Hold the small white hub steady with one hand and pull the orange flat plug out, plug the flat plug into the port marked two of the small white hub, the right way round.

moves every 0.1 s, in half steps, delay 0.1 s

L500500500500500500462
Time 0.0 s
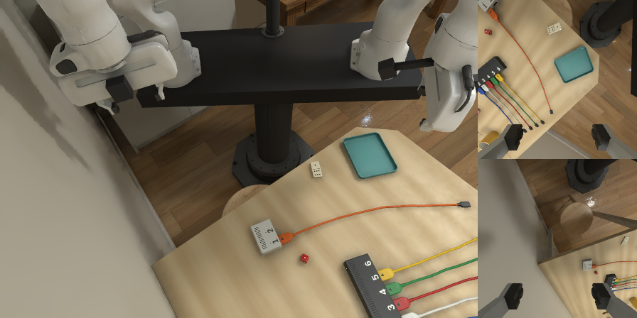C556 R439609357509599494597492524080e413526474 L577617351494600497527505596080e601525463

R506502496501504498500 L495502496499498502500
R513508488503508497500 L489508491498496504500
R530518473506516496500 L473518480499492508500
R547526459507526492500 L456526469497488514500
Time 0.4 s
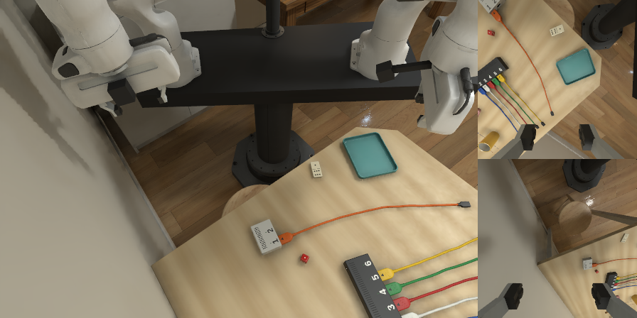C556 R442611354511599496598490517080e416526469 L574619349490599496523506597042e600525460

R563536446512536487500 L441536459495484517500
R573542437514542486500 L432542455495480522500
R577548432516544487500 L429548452495478524500
R577550432516546487500 L428550453496478524500
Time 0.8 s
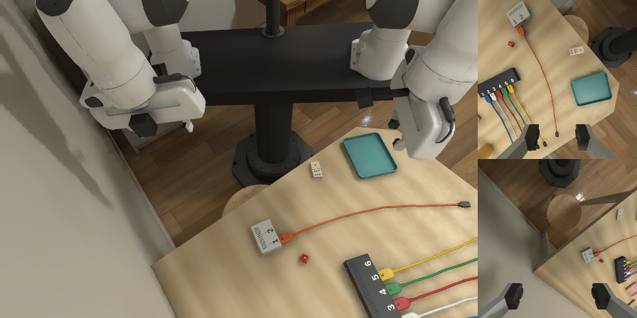C556 R458619341520598502597481485080e427528451 L560627339477597490508512599042e598527447

R577552434518546488500 L428550453496478524500
R576556436520544489500 L431552452496480524500
R575560438520544489500 L432556455498480527500
R571564436520544489500 L431558457498480527500
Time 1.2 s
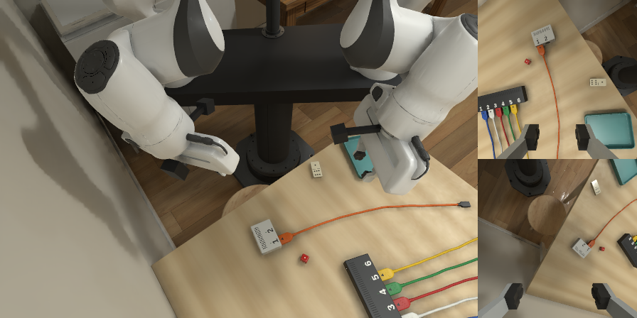C556 R475631327529595508584479450080e440537432 L545639329461591484489513599042e593533432

R568568439522542489500 L432562459500480526500
R564574444523542490500 L436564461500480526500
R556580447525544491500 L440568462502482527500
R551588454526542494500 L442570468501482529500
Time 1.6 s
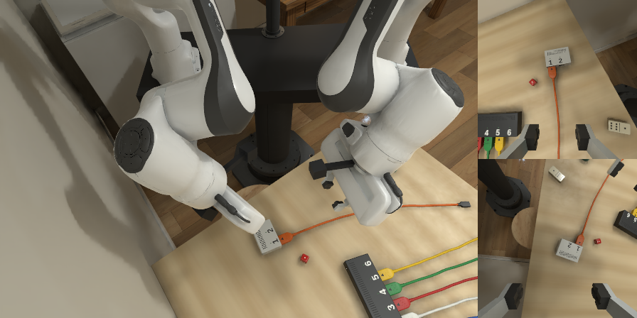C556 R489648315539591515561487422080e448553415 L531653320447582478473508596042e589543415

R540586467524536495500e526576448 L450566473502484527500
R524576479519530495500 L463558480502486520500
R511554489513522495500 L475540488500490515500
R500534494508514497500 L483526493501494509500
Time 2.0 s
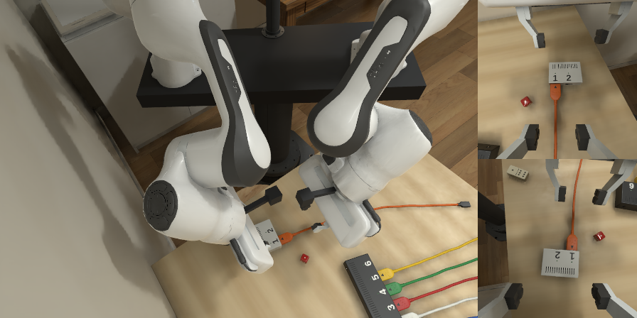C556 R495664310545587520541499409080e452567406 L522665315438574474462501593042e590555403

R501516498503508497500 L493512495500498504500
L496504498501500503500
R497502501500500500500 L500500500
hold
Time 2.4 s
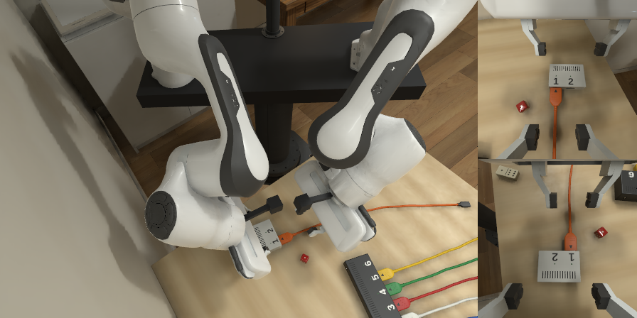C556 R495666310547586520538500408080e452568405 L521667315436572473461500592042e590556402

hold
hold
R501504498 L495502496
R503512497 L488506493
R505524498 L475516488500502500500
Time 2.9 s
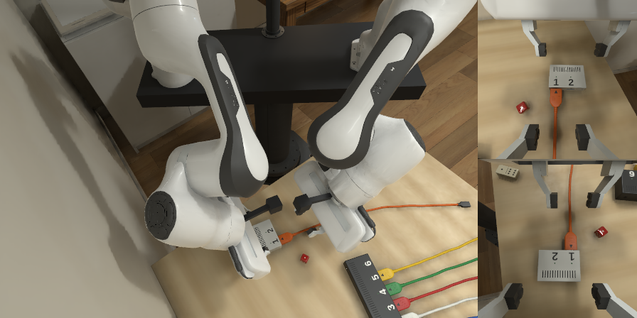C556 R495667309547586520538500408080e452569405 L520667314436572473461500592042e589557401

R506532500500502500500 L468526483
R506534500 L466532482
R504534500500502500500 L471534486500502500500
R504528500 L477532488
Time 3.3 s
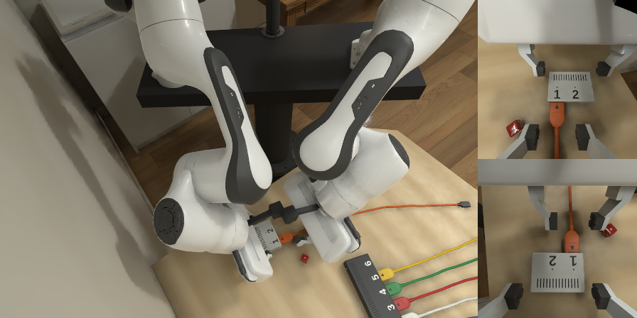C556 R497674310547586519537500407080e453573403 L513674311436572475463499593042e585565397

R502522501 L483526493
R501514503 L489516495
R502506501498500499460 L493508497497500501460
R500502500500500500460 L496504498498500499460
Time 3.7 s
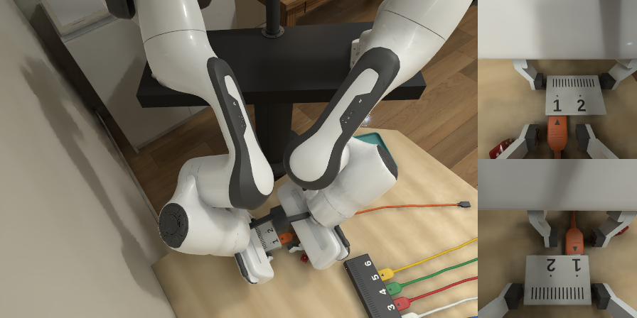C556 R497678310547586519537500407080e453575402 L510678309435572475463500593042e583569395

R500502500500500500460 L500502500500498500460
hold
R500502500500500500490 L503502499500500500460
R500502500500500500490
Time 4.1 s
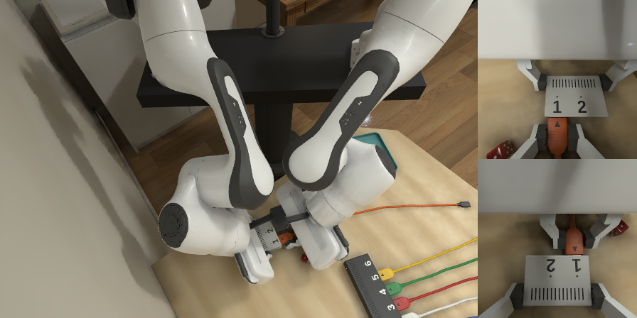C556 R497678310547586519537500407069e453575402 L510678309436572474463500593022e583570395

R500502500499500502490 L500500500
hold
hold
R500502500500500500500
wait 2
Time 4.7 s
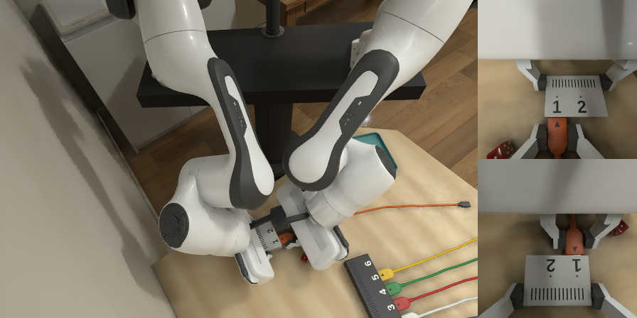C556 R497678310547586519537500407069e453575402 L510678309436572474463500593021e583569395

R500508500 L502500501
R498512499 L506500502
R496514498 L513500505
R494514498 L520500508
R493514497 L529500510
L530500510
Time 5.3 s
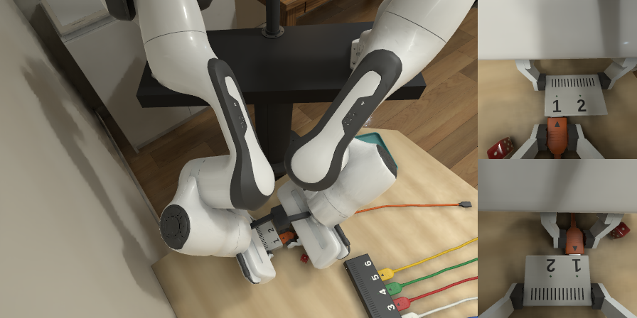C556 R498678310547586520539500408069e453575402 L512678310436572474463500593021e585569395

R491514496 L525500512
L505500513
R494514500 L494502519
R496514500 L487500521
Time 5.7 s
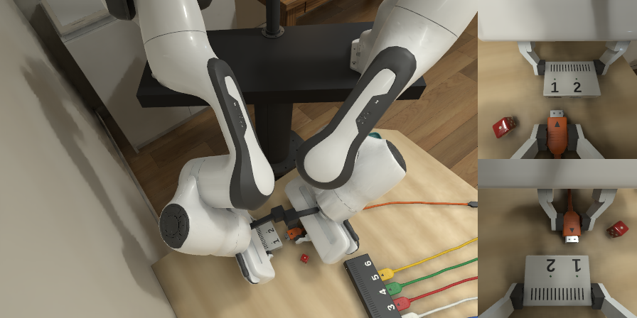C556 R498678310547586519538500407069e453575402 L515678313436572474463500593021e587566395

L482500518
L479500513
L484502508
L490502504
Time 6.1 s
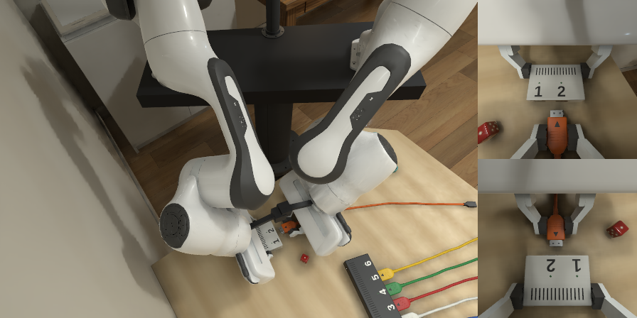C556 R498678310547586519537500407069e453575402 L512678317436572474463500593021e586566396

L496500500
L498500499
hold
hold
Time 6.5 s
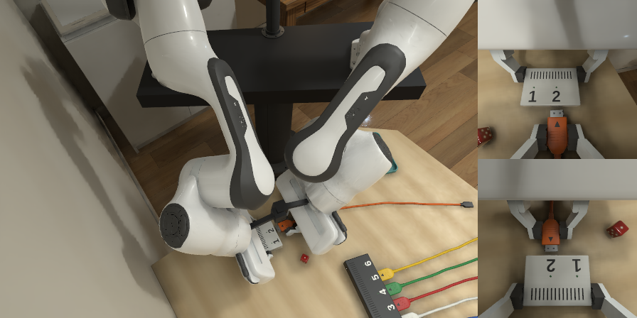C556 R498678310547586519537500407069e453575402 L511678317436572474463500593021e586567396

L498500499
L495500496
R497514501 L493500497
R499514502 L493500497
R505514504 L489500495
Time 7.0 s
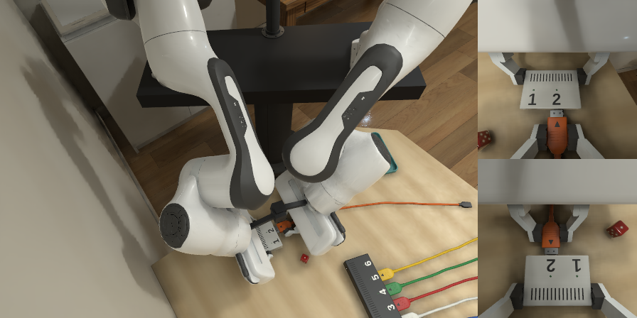C556 R498678310547586519537500407069e453575402 L510678317436572474463500593021e585567396

R508514506 L483500493
R514514508 L479500494
R518514509 L477500493
R520514510 L479500494
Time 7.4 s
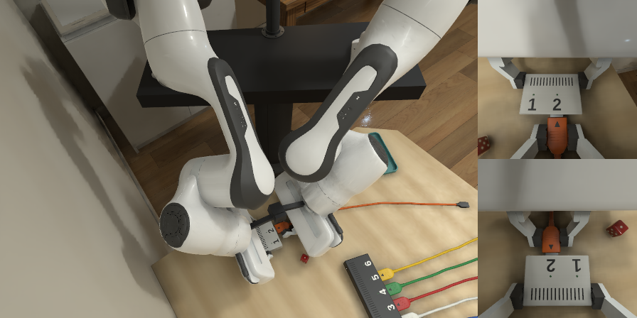C556 R498678310547586519537500407069e453575402 L508678316436573475463500593021e583568396

L483500495
R521514511
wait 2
R512512507 L488500497
R505510504 L494500500
R499506502e508504501 L499500502
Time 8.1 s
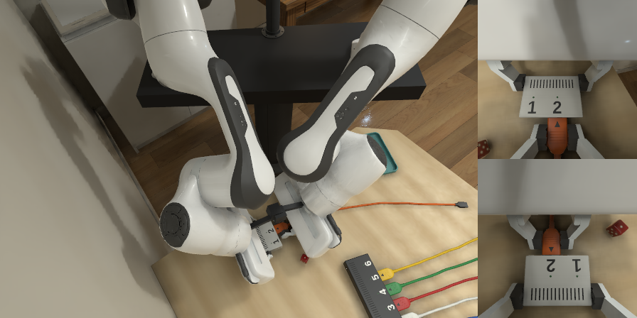C556 R498678310547586519537500407069e453575402 L508678316436573475463500593021e583568396

R496502500500500500510 L503500503499500502521
hold
hold
hold
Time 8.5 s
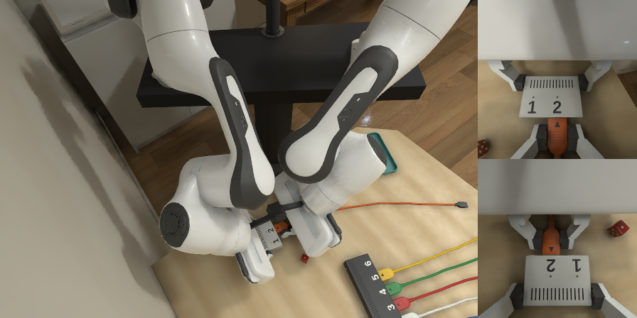C556 R497678310547586519537500407079e454575402 L508678316436572474463500593021e584568395

R501500498
hold
R500498500 L500498500
R500490500 L506492502
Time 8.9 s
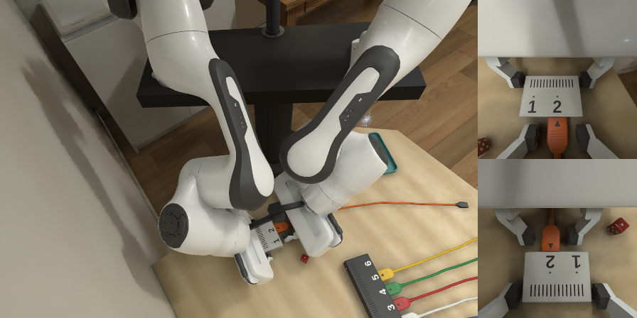C556 R497678309547586519537500407079e454575402 L508678316435572474463500593042e584568395

R499480502 L513482505
R497462503 L525466508
R493446506 L536450513
R488432513 L547440517
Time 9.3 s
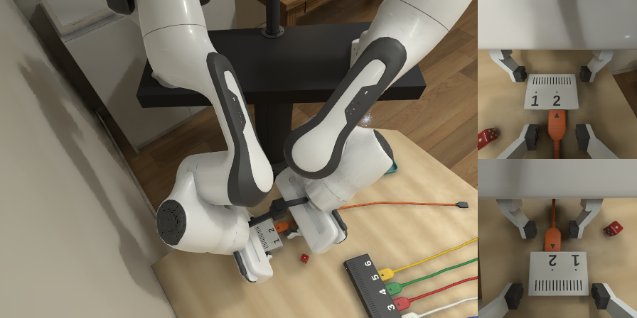C556 R496672310547586519537500407079e453570405 L512673317435572474463500593042e588561399

R487430521 L554436522
R487434521 L554440520
R489444521 L547450517
R491462516 L531468513
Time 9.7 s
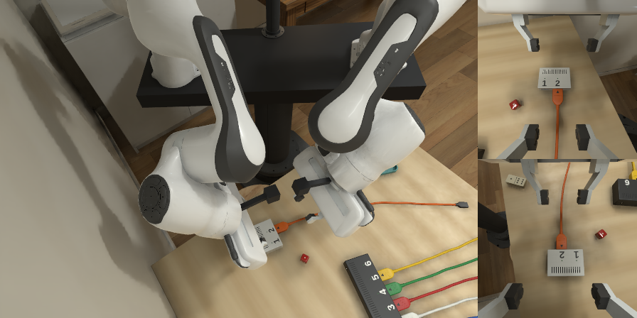C556 R494658314547586518537500407079e450559411 L523659322435572474463501593042e593548409

R496476509 L520480508
R498490504 L510492502
hold
hold
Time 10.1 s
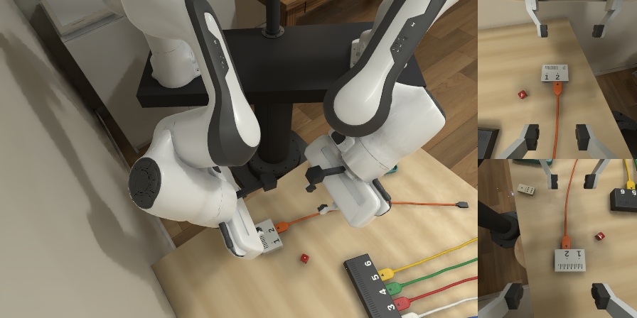C556 R493653316547586519537500407079e449556413 L527655323435572474463500593042e594545412

hold
hold
L500500500
hold
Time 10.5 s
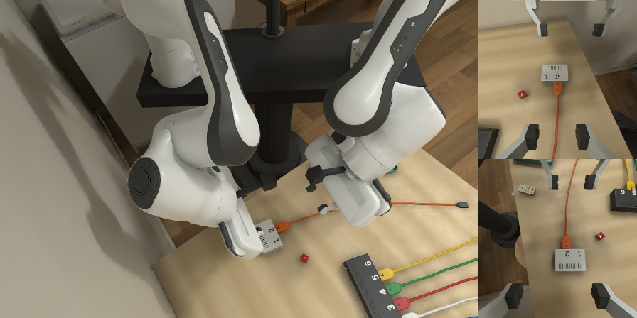C556 R493653316547586519537500407079e449556412 L527656323435572474463500593042e594545412

hold
hold
hold
hold
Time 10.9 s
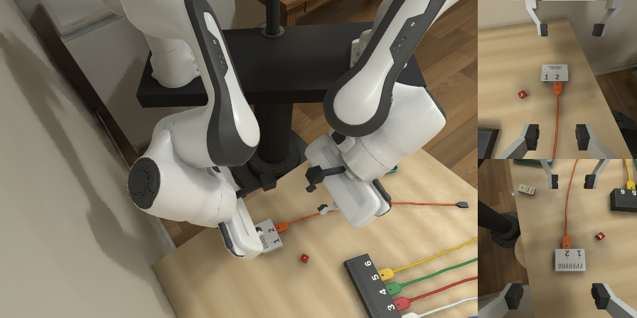C556 R492653316547586519537500407079e449556412 L527656323435572474463500593042e594545412

done
